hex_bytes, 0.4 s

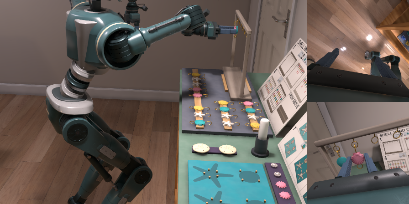R 380 469 1864, 100 1 -4, -4 1 -100, 38. L -103 592 2212, 0 100 0, 42 0 -91, 110. Base. Camera 722, 1 41 91, 100 -2 0

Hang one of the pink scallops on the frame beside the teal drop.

80C7EF863800800800B8A800800800800800800000800800800
